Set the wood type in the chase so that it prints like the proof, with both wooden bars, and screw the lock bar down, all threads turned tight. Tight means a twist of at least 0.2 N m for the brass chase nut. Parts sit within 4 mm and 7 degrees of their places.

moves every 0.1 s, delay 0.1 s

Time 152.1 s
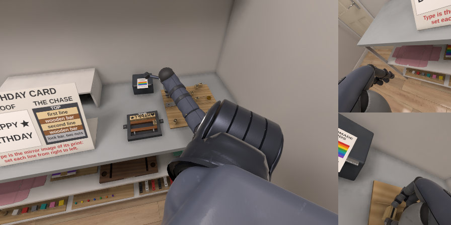C548 R497650422500600500519500598010t515529624i515564625m507544564r490541558l478541552e534619329 L351638249500600500587500451096t515512623i521394624m504394625r487393622l472396602e396583159 E440548

R485481465500492500500
R481488456499490500500
R479492453499489500500m500501499r500501499
R479496452499488500500
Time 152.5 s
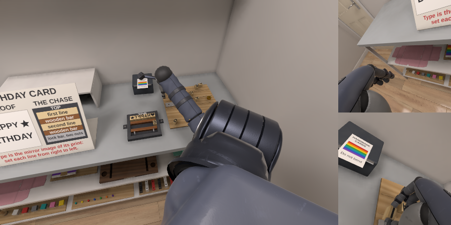C548 R490641405500600501507499600010t515529624i515564625m507545563r490541557l478542551e539622322 L351638249500600500587500451096t515512623i521394624m504394625r487393622l472396602e396583160 E440548

R479500452499487500500
R479504453500488500500
R480507455500489500500
R484508462499491500500e507505483
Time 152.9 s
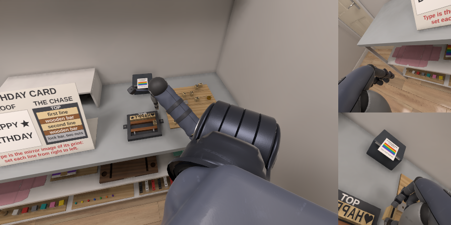C548 R482641387500600501491499600011t515529624i515564625m507545562r490542556l478542551e541626314 L351638249500600500587500451096t515512623i521394624m504394625r487393622l472396602e396583159 E440548

R488509472499494500500e506503488
R492511482499496500500
R496511491
R499508497
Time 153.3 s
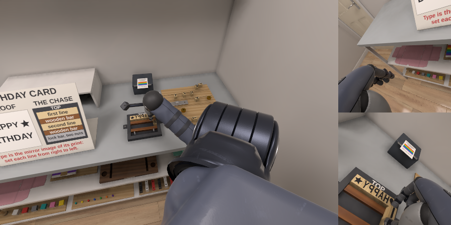C548 R477645373500600500480500598011t515529624i515564625m507545562r490542556l478542551e544628307 L351638249500600500587500451096t515512623i521394624m504394625r487393622l472396602e396583160 E440548

hold
R500501500
hold
hold
R500502500
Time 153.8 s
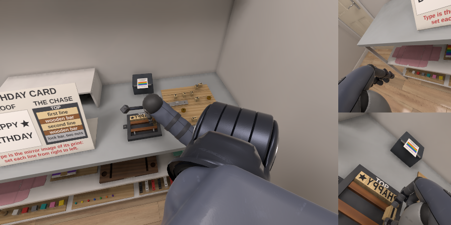C548 R477647373500600500480500598011t515529624i515564625m507545562r490542556l478542551e544628307 L351638249500600500587500451096t515512623i521394624m504394625r487393622l472396602e396583159 E440548

R499504499500499500500
R500506499
R500509500
R500510500
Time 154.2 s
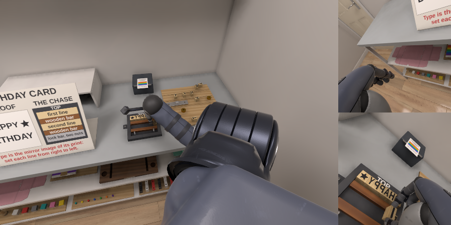C548 R476649372500600500479500598011t515529624i515564625m507545562r490542556l478542551e545628306 L351638249500600500587500451096t515512623i521394624m504394625r487393622l472396602e396583159 E440548

R501510500
R501508500
R501506500
R502504500
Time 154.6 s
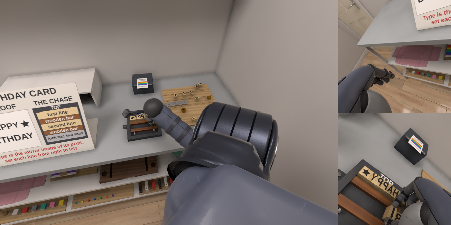C548 R477653372500600500479500598011t515529624i515564625m507545562r490542556l478542551e545628304 L351638249500600500587500451096t515512623i521394624m504394625r487393622l472396602e396583159 E440548

R502502501
hold
hold
hold
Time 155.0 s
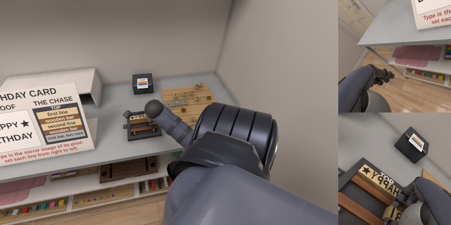C548 R477654373500600500479500598011t515529624i515564625m507545562r490542556l478542551e546628304 L351638249500600500587500451096t515512623i521394624m504394625r487393622l472396602e396583159 E440548

Rt500506499i501494499
Rt500499500i500499500
Rt500499500i500502500
Rt500498500i500503500
Rt500497500i500504500
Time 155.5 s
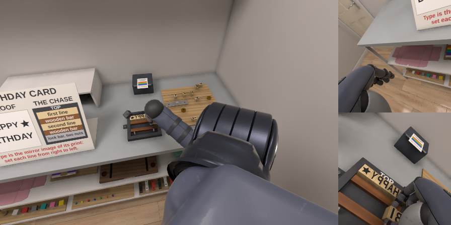C548 R477654373500600500479500598014t515527624i515567626m507545562r490542556l478542551e546628304 L351638249500600500587500451096t515512623i521394624m504394625r487393622l472396602e396583160 E440548

hold
hold
hold
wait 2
R500493500t500498500i500504500m500499504r500500503l501498502
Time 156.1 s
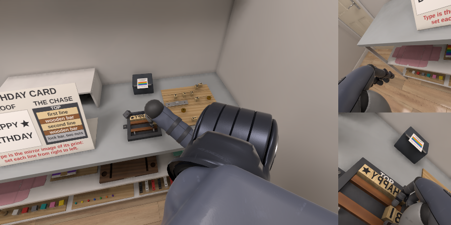C548 R477654373500600500479500598018t515524624i515569626m507545562r490542556l478542551e546628304 L351638249500600500587500451096t515512623i521394624m504394625r487393622l472396602e396583160 E440548

R502486501m500498507r500499504l500499503
R508480505500501500500t500498500i500502500m500498507r500497504l500498506
R517476510500502500500m500500506r500499505
R529475515500503500500m500500505r500500504l500500503
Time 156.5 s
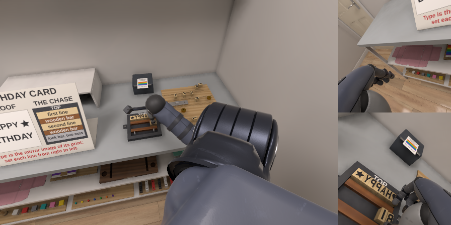C548 R481646375500600500481500598021t515522624i515572626m507543570r490540562l478539557e547627307 L351638249500600500587500451096t515512623i521394624m504394625r487393622l472396602e396583160 E440548

R538477517500504500500m500500502r500501503l501500502
R543481516500505500500m500500502r500500502
R546485514500505500500r500500502
R547488512500505500500l500500501
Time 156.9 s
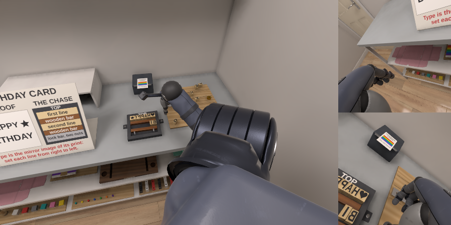C548 R499637382500600500488500599021t515522624i515572626m507543574r490540565l479539559e555624307 L351638249500600500587500451096t515512623i521394624m504394625r487393622l472396602e396583159 E440548

R548491510500505500500
R550495509500506499500e523492489
R550498507500506499500
R550501505500505500500
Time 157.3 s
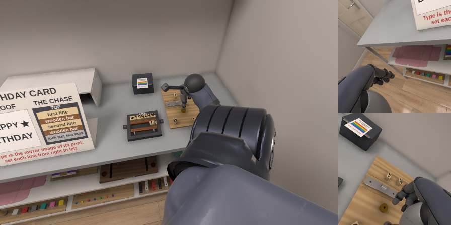C548 R521634386500600500496500600021t515522624i515572626m507543574r490540566l478539560e565620303 L351638249500600500587500451096t515512623i521394624m504394625r487393622l472396602e396583159 E440548

R550504503500505500500
R549507501500506499500
R548511499500506499500
R545515497500505500500
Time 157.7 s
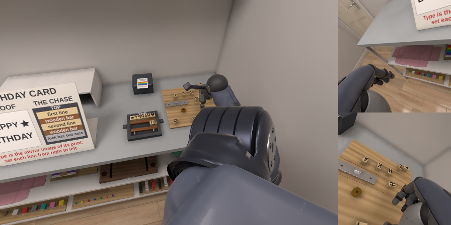C548 R543638387500600500505500600021t515522624i515572626m507543574r490540566l478539560e571618294 L351638249500600500587500451096t515512623i521394624m504394625r487393622l472396602e396583159 E440548

R541517495500504500500
R531516494501503500500
R521514494
R512512496500501499500
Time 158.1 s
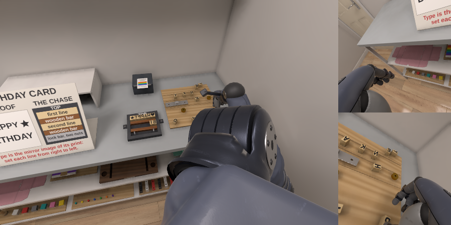C548 R557644385499600500509500600021t515522624i515572626m507543574r490540566l478539560e573618287 L350638249500600500587500451096t515512623i521394624m504394625r487393622l472396602e396583159 E440548

R506509498
R502505499
hold
hold
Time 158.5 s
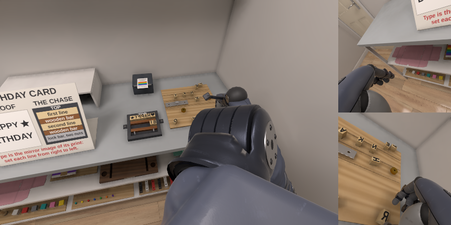C548 R559647384500600500509500600021t515522624i515572626m507543574r490540566l478539560e573618284 L351638249500600500587500451096t515512623i521394624m504394625r487393622l472396602e396583159 E440548

hold
R500507501
R500513501
R500514500
R500511500
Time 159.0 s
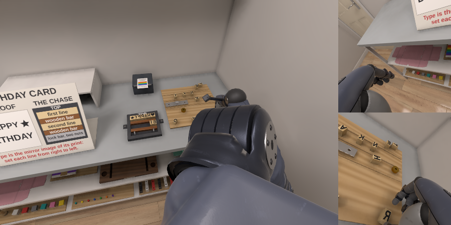C548 R559650385500600500509500600021t515522624i515572626m507543574r490540566l478539560e573619284 L351638249500600500587500451096t515512623i521394624m504394625r487393622l472396602e396583159 E440548

R500509499
R500506500
hold
hold
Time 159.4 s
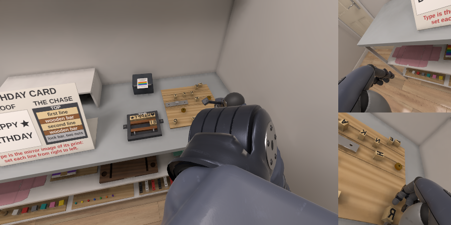C548 R559654385500600500509500600021t515522624i515572626m507543574r490540566l478539560e571619283 L351638249500600500587500451096t515512623i521394624m504394625r487393622l472396602e396583160 E440548

R500500500
hold
Rt500504500i500495500
Rt500505500i500494500
Rt500505500i500494500
Rt500505500i500494500
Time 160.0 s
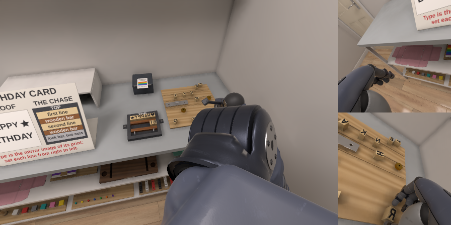C548 R559654385500600500509500600015t515526624i515568626m507543574r490540566l478539560e571619283 L351638249500600500587500451096t515512623i521394624m504394625r487393622l472396602e396583159 E440548

Rt500504500i500494500
Rt500501499i500497499
Rt500505498i501494498m500500499r500500499l501500499
Rt501510497i502490497m500500497r500500497l501500497
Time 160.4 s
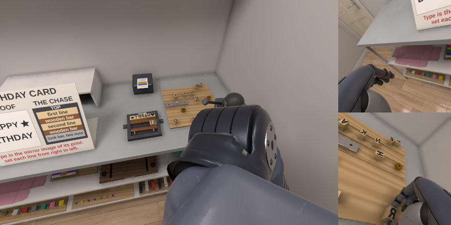C548 R559654385500600500509500600012t515527624i515565626m507543574r490540566l478539560e571619283 L351638249500600500587500451096t515512623i521394624m504394625r487393622l472396602e396583159 E440548

Rt501512497i502489497
Rm500500497r500500497l501500497
Rm500500497r500500497
Rm500500497l500500498
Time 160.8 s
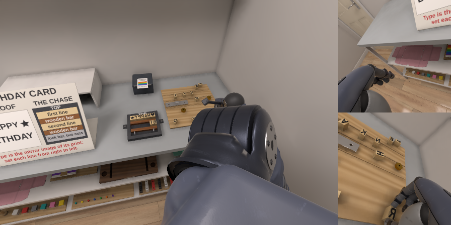C548 R559655385500600500509500600010t515528624i516564625m507544570r490540562l479539556e571619283 L351638249500600500587500451096t515512623i521394624m504394625r487393622l472396602e396583159 E440548

Rm500500497r500500497l500500498
R500499500
R500493500m500500497r500501497l500501498
R499485500
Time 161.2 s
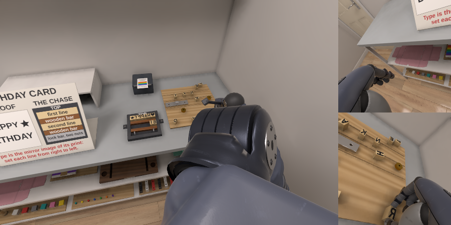C548 R559654385500600500509500600011t515528624i516564625m507544567r490540559l479539554e572619283 L351638249500600500587500451096t515512623i521394624m504394625r487393622l472396602e396583159 E440548

R492476499m500500497l500501498
R484471497500499500500m500501498r499501499
R470471496500497500500e502497510
R458475495500496500500e498500514
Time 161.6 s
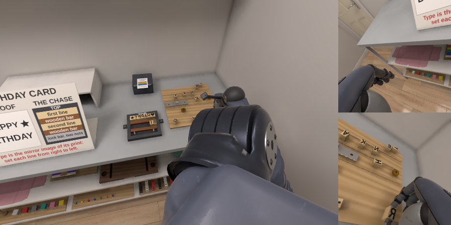C548 R556645384500600500509500600011t515528624i516564625m507544564r490541557l478541552e573618285 L350638249500600500587500451096t515512623i521394624m504394625r487393622l472396602e396583159 E440548

R452480493499495500500m500501499r500501499l500501499
R450484493499495501500
R449489493500495500500
R448492493500494500500
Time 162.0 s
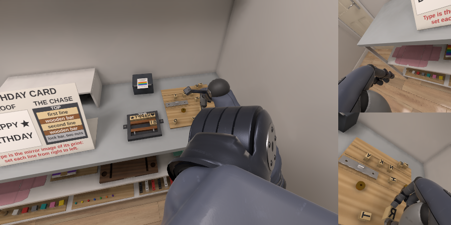C548 R533635381500600500501500600011t515528624i516564625m507545563r490542556l478542551e568620294 L351638249500600500587500451096t515512623i521394624m504394625r487393622l472396602e396583159 E440548

R448495493499494500500
R448498494499495500500
R448502493500495501500
R448504493500494501500
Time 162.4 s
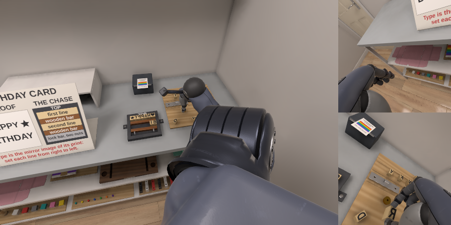C548 R509633377501600500493500600011t515528624i516564625m507545563r490542556l478542551e559624303 L351638249500600500587500451096t515512623i521394624m504394625r487393622l472396602e396583159 E440548

R448508493500494500500
R449511493500495500500
R452515493500496501500e476506510
R457518494500496501500
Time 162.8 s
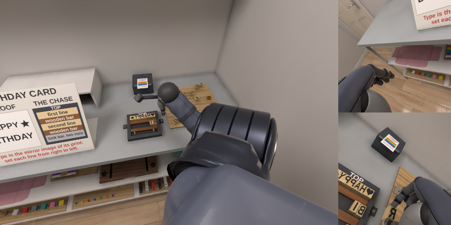C548 R489636374501600500485500599011t515528624i516564625m507545563r490542556l478542551e550626308 L351638249500600500587500451096t515512623i521394624m504394625r487393622l472396602e396583160 E440548

R467518496500497500500
R477516497500498500500
R488513498t502511498r500501500
R495511499500499501500
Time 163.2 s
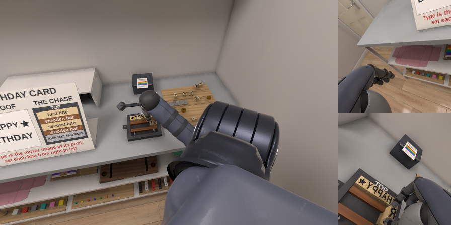C548 R473645372501600500481500598011t515528624i516564625m507545563r490542556l478542551e541628309 L351638249500600500587500451096t515512623i521394624m504394625r487393622l472396602e396583159 E440548

R499506499
hold
R501500500
hold
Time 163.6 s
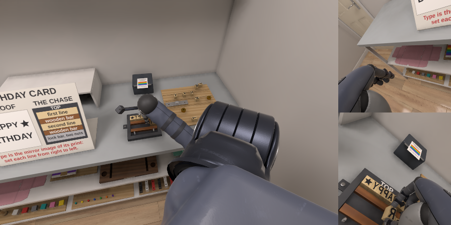C548 R472647372500600500480500598011t516528624i516564625m507545563r490543556l478542551e542628308 L351638249500600500587500451096t515512623i521394624m504394625r487393622l472396602e396583159 E440548

hold
R501502500
R501504500
R501506500
R500508499
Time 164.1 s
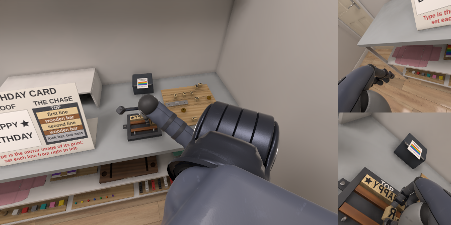C548 R473648372500600500480500598011t516528624i516564625m507545563r490543556l478542551e542628307 L351638249500600500587500451096t515512623i521394624m504394625r487393622l472396602e396583159 E440548

R500510499
R500511500
R501509500
R502506500
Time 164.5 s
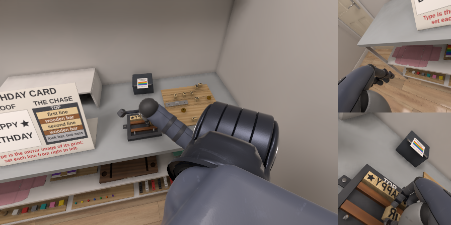C548 R473653372500600500480500598011t516528624i516564625m507545563r490543556l478542551e543629306 L351638249500600500587500451096t515512623i521394624m504394625r487393622l472396602e396583159 E440548

R502503501
hold
R501500500
hold
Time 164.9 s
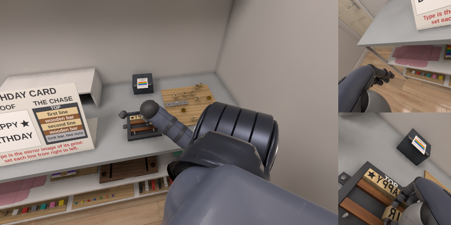C548 R473654372500600500480500598011t516528624i516564625m507545563r490543556l478542551e543629305 L351638249500600500587500451096t515512623i521394624m504394625r487393622l472396602e396583159 E440548

hold
R500500500t501508498i501492498
Rt500503499i500497499
Rt500499500i500501500
Rt500498500i500502500
Rt500497500i500503500
Rt500497500i500503500
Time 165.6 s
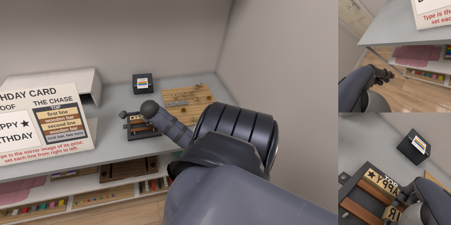C548 R474654372500600500480500598015t516526624i515566625m507545563r490543556l478542551e543629305 L351638249500600500587500451096t515512623i521394624m504394625r487393622l472396602e396583159 E440548

Ri500503500
hold
hold
hold
R500493500t500498500i500503500m500499502r500499502l500499501
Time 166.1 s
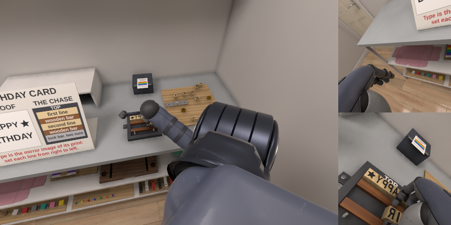C548 R474654372500600500480500598018t516524624i515569625m507545563r490543556l478542551e543629305 L351638249500600500587500451096t515512623i521394624m504394625r487393622l472396602e396583159 E440548

R501486501500499500500m500498506r500498503l500499504
R507479506500493500500m500498507r500497504l500499503
R515475511500486500500m499499507r500499506l501499505
R525474515500479500500m499500505
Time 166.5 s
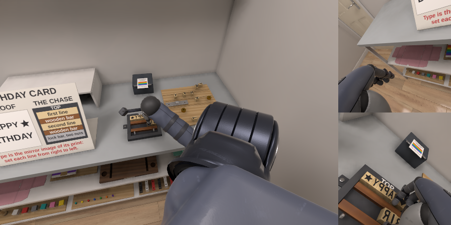C548 R476647374500600500473500596020t516522624i515572625m507543569r490540560l478540554e548626310 L351638249500600500587500451096t515512623i521394624m504394625r487393622l472396602e397583160 E440548

R532475517499473500500m500501504r500500504l500500503
R535480515499470500500m500500502l500500502
R537485512500470501500m500500501r500500502
R537489509500470501500m500500501
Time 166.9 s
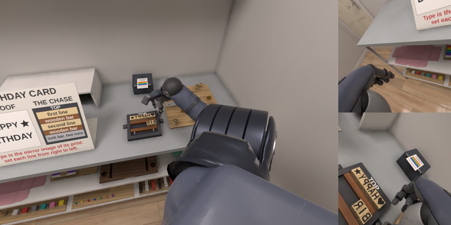C548 R490637381501600500436501577021t516522624i516572625m506543574r490540565l478540558e567614316 L350638249500600500587500451096t515512623i521394624m504394625r487393622l472396602e396583159 E440548

R537493507500470500500r500500501l501500501
R537497506500470500500
R538500504500470501500l500499501
R539505501500470501500
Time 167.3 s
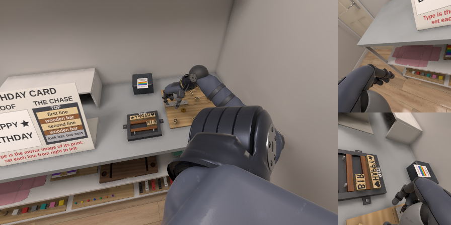C548 R504635384501600500411501546021t516522624i516572625m506543574r490540566l479540559e576605317 L350638249500600500587500451096t515512623i521394624m504394625r487393622l472396602e396583160 E440548

R539509498500470500500
R538514495500471500500
R535519493500473500500
R527519492500479499500
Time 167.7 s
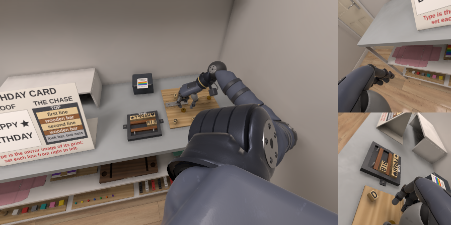C548 R524640383499600500400499497021t516522624i516572625m506543574r490540566l478539560e581600317 L350638249500600500587500451096t515512623i521394624m504394625r487393622l472396602e396583159 E440548

R518516493500486499500
R510513495499491500500
R505510497499495499500
R502505499
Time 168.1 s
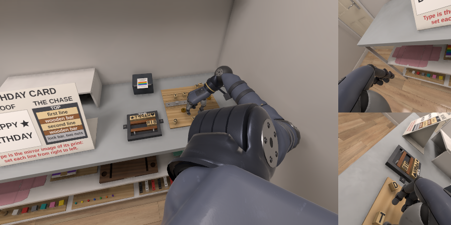C548 R531647380499600500403499477021t516522624i516572625m506543574r490540566l478539560e582599317 L350638249500600500587500451096t515512623i521394624m504394625r487393622l472396602e396583159 E440548

hold
hold
hold
R500507499
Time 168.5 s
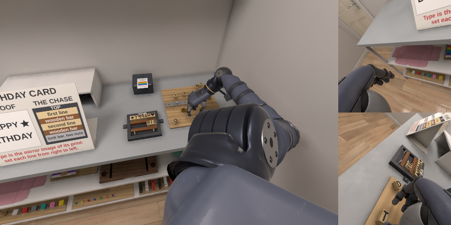C548 R531647380500600500403500476021t516522624i516572625m506543574r490540566l478539560e582599317 L350638249500600500587500451096t515512623i521394624m504394625r487393622l472396602e396583159 E440548

R501513499
R501514500
R500511500
R500508499
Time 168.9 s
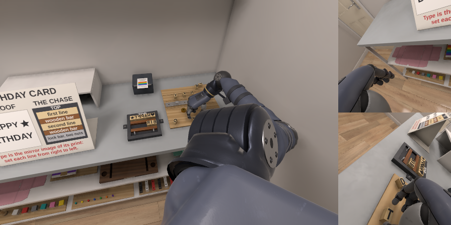C548 R531653380500600500403500476021t516522624i516572625m506543574r490540566l478539560e581601316 L351638249500600500587500451096t515512623i521394624m504394625r487393622l472396602e396583159 E440548

R500506500
R500503500
hold
hold
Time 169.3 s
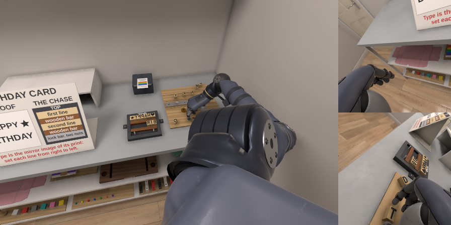C548 R532655380500600500403500477021t516522624i516572625m506543574r490540566l478539560e580601316 L351638249500600500587500451096t515512623i521394624m504394625r487393622l472396602e396583159 E440548

Rt499505500i499495500
hold
Rt500505500i500495500
Rt500505500i500494500
Rt500504500i500494500
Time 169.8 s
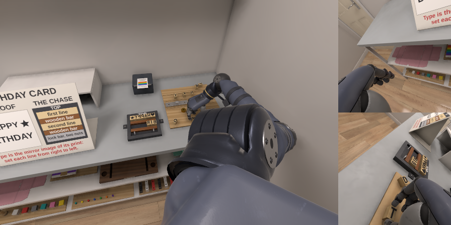C548 R532654380500600500403500477012t515528625i515566626m506543574r490540566l478539560e580601316 L351638249500600500587500451096t515512623i521394624m504394625r487393622l472396602e396583159 E440548

Rt500501500i500498500
Rt500505498i501495498m500500499r500500499l501500499
Rt501509497i502491497m500500497r500500497l501500497
Rt501512497i502489497
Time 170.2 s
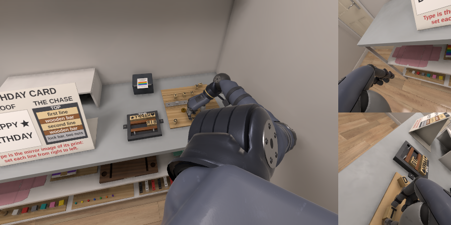C548 R532654380500600500403500477011t515528624i515565625m506543574r490540566l479539559e580601316 L351638249500600500587500451096t515512623i521394624m504394625r487393622l472396602e396583159 E440548

Rm500500497r500500497l501500497
Ri501489497m500500497r500500497l501501497
Rm500500497r500500497
Rm500500497r500500497l500500498
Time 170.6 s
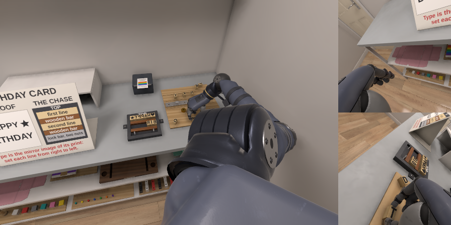C548 R532654380500600500403500477010t515529624i515565625m507544569r490540561l479540555e580601316 L351638249500600500587500451096t515512623i521394624m504394625r487393622l472396602e396583159 E440548

Rm500500497r500500497l500500498
hold
R500496500m500500497r500501498l500501498
R500490500
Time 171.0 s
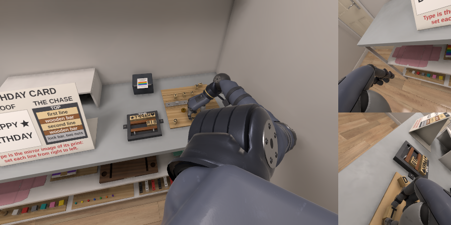C548 R532654380500600500403500477010t515529624i515565625m507544566r490540558l479540552e580601316 L351638249500600500587500451096t515512623i521394624m504394625r487393622l472396602e396583159 E440548

R496482499500503500500
R488476498500507500500m500501498r499501499l500501499
R477477497500514500500
R465483495500523500500
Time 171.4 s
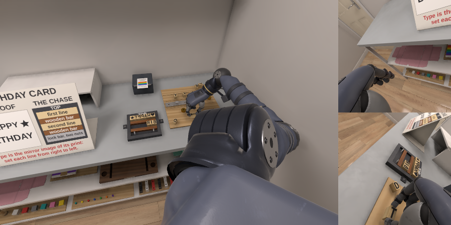C548 R526645379500600500401500488011t515529624i515565625m507545563r490541557l478541551e581601315 L350638249500600500587500451096t515512623i521394624m504394625r487393622l472396602e396583159 E440548

R459489494500529500500r500501499l500501500
R459492494500531500500
R461495495500531500500e489517490
R462497495500530501500e484519493
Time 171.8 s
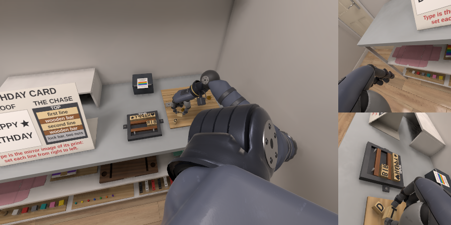C548 R508641377501600500406501533011t515529624i515565625m507545563r490542556l478542551e578607310 L351638249500600500587500451096t515512623i521394624m504394625r487393622l472396602e396583160 E440548

R463498495500531501500e479521495
R463499495500531500500e473523498
R463501495500531500500e466525500
R462502495500531500500e458526501
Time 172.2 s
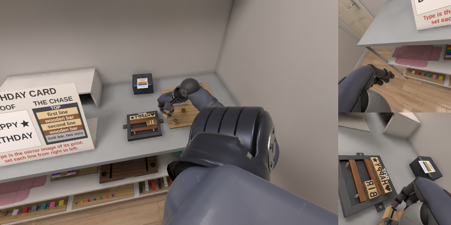C548 R491641374500600499431501573011t515529624i515565625m507545563r490542556l478542551e567617309 L350638249500600500587500451096t515512623i521394624m504394625r487393622l472396602e396583160 E440548

R461504496500530500500e451526501
R460506496500529500500
R464507496501526500500
R471507497501520500500
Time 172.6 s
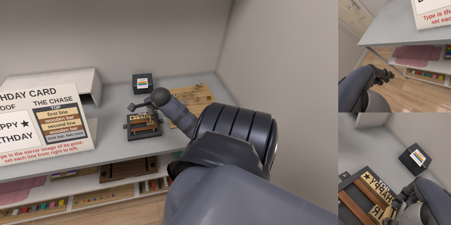C548 R474643372499600499469500595011t515529624i515565625m507545563r490542556l478542551e544627308 L351638249500600500587500451096t515512623i521394624m504394625r487393622l472396602e396583159 E440548

R481509497500512500500
R491510498500505500500
R498508500
hold
